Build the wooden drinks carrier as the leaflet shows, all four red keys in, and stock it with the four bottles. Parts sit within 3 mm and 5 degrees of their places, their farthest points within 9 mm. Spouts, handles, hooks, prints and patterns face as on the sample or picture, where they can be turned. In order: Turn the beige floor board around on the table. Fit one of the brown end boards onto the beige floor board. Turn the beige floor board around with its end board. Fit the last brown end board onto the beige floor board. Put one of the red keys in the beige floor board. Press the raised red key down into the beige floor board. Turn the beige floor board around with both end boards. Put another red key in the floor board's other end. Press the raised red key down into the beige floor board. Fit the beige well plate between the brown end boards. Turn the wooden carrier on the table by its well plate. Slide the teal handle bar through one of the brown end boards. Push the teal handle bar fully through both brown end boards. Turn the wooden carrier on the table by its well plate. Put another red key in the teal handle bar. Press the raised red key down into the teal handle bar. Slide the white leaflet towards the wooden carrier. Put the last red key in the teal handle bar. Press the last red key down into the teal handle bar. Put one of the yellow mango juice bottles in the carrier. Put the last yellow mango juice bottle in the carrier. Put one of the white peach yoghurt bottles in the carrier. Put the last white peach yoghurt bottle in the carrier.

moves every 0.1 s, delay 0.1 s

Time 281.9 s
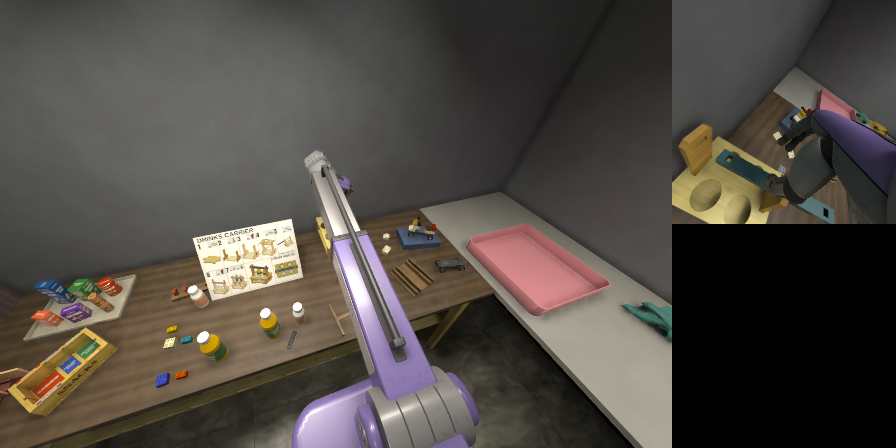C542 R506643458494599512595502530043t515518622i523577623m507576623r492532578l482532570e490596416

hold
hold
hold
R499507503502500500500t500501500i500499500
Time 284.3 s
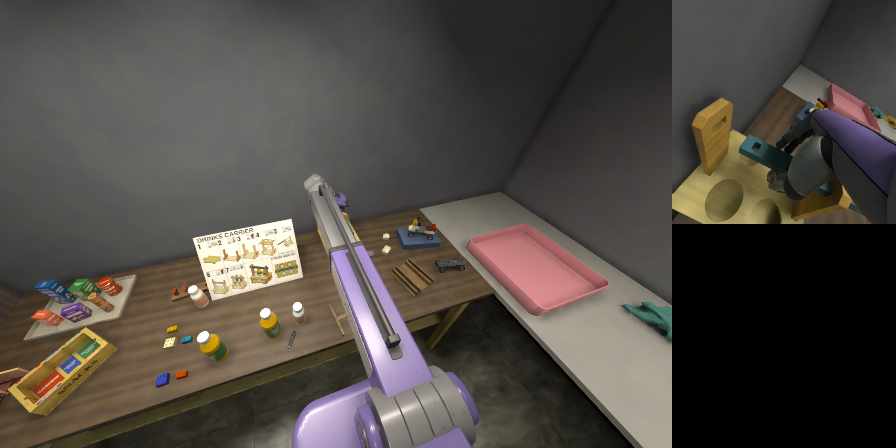C543 R503670462495598519596499528031t515524622i523570623m507571623r492532578l482532570e487622417

R501499499t500504499i500497500m500498500
Rt501510497i500493499m499494498r500499496l501500498
Rt500502500i500496500m500497500r500499500l500500501
Rt499498501i500499500m500496501
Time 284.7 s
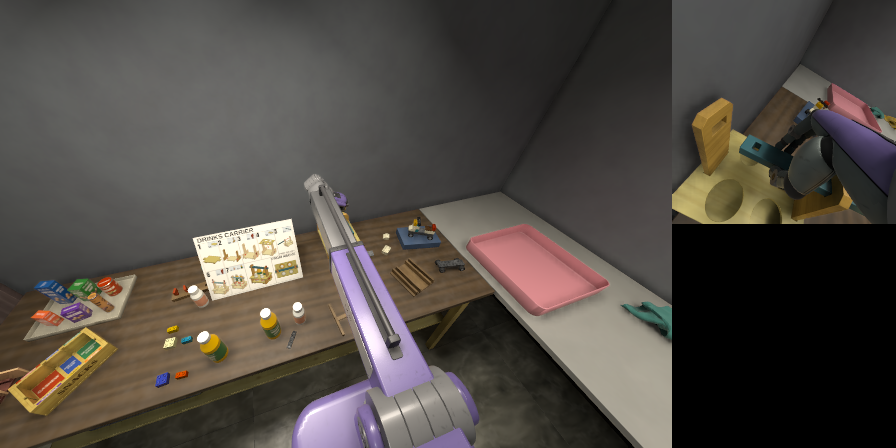C543 R503670462495598519596499528023t516529621i524566623m506567622r492531577l482532569e487622417

Rt500505499i499496499m500499500r499500500l500500501
Rt501516495i499492498m500495498r500499496l501500497
Rt503524491i499488497m499492496l502499496
Rm499491496r500499496l502499496
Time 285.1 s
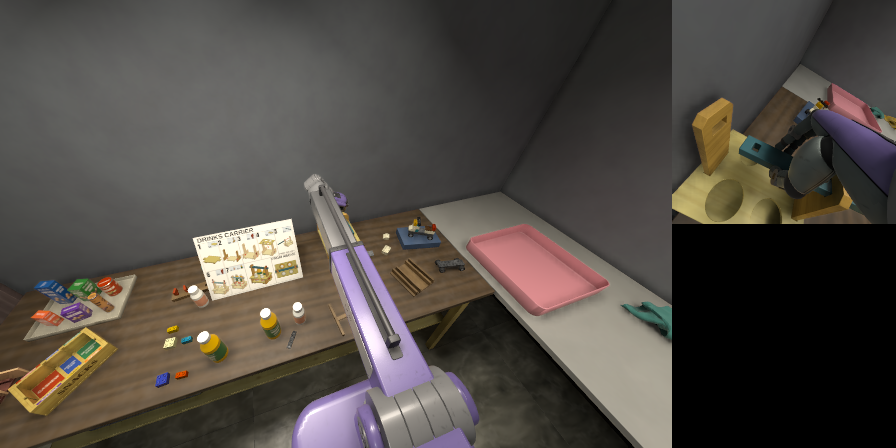C543 R502670462495598519596499528021t515529621i524565623m506566622r491531576l482532568e487622417

Rt503523491i498487497m499490496r500499496l502500496
Rr500499496l501499496
Rr500499496l501499496
Rr500499496l501499496
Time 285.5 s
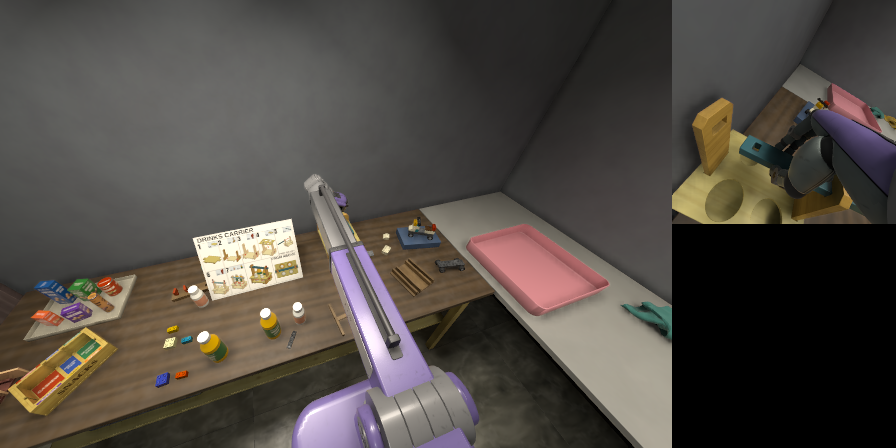C543 R503670462495598519596499528020t515530621i523565623m506566622r492529572l484530563e487622417

Rr500499496
Rr500499496
Rr500499496l500501499
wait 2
R499497502503499501500r500500497l500501499
R498496505505498503500
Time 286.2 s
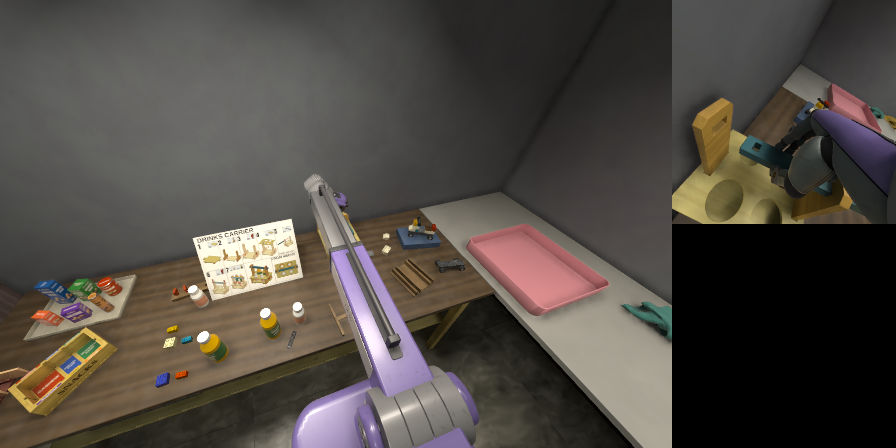C543 R503670462495598519596499528020t515530621i523565623m506566622r492528567l483530558e487622417

R496496509504498503500
R496498512502499502500
R496499515
R496500514
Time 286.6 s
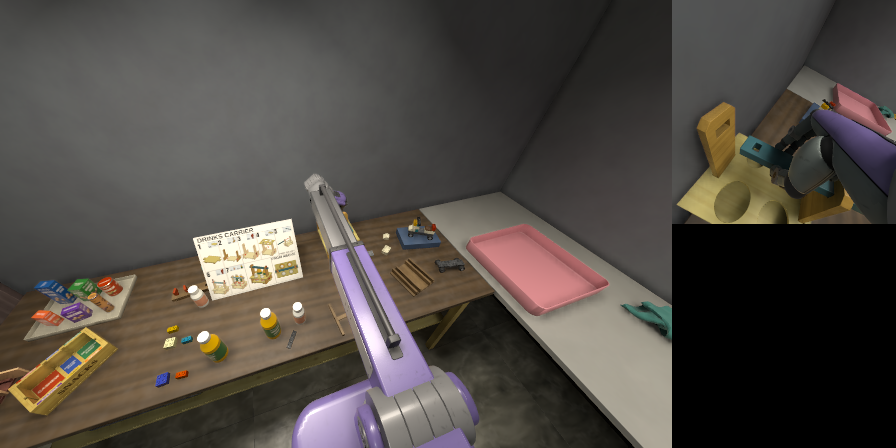C542 R501669466492597524595501530020t515530621i523565623m505565622r492528565l483531557e487622418

R497499510r500501498
hold
hold
hold
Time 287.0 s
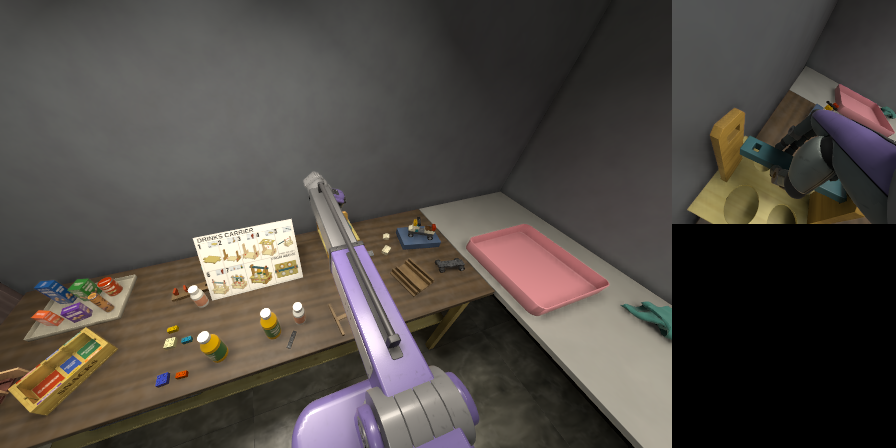C542 R500670469492597524595501530020t515530621i523565623m505565622r492528565l483531557e486622421

hold
hold
hold
hold
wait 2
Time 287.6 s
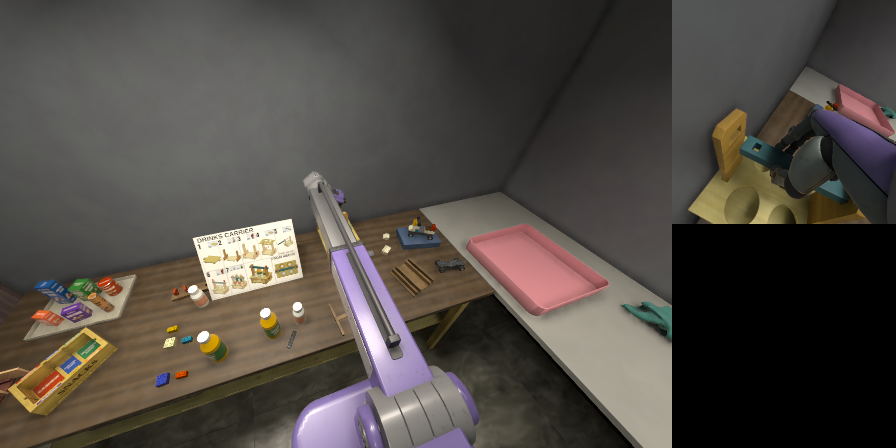C542 R500670469492597524595501530020t515530621i523565623m505565622r492529564l483531557e486622421

hold
R499499506501500500500
R497499511502500501500
R496499515
R496498514502499501500
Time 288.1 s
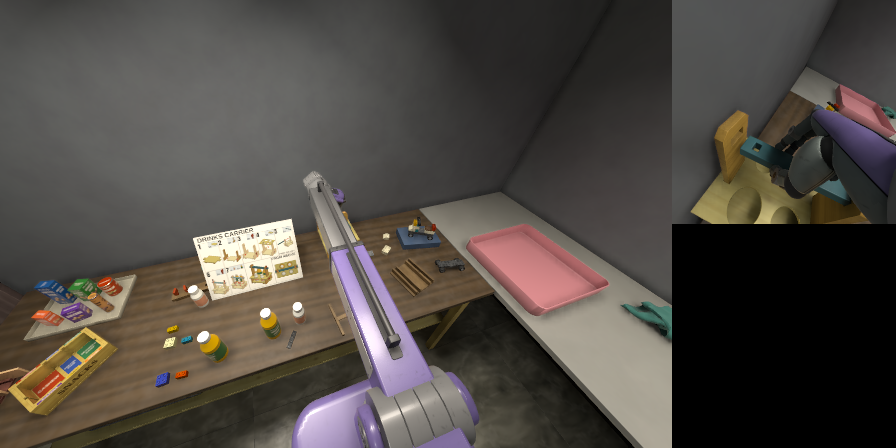C542 R499669471491596525595501530020t515530621i523565623m505565622r492529564l483531557e485622423

R498498510
hold
hold
hold
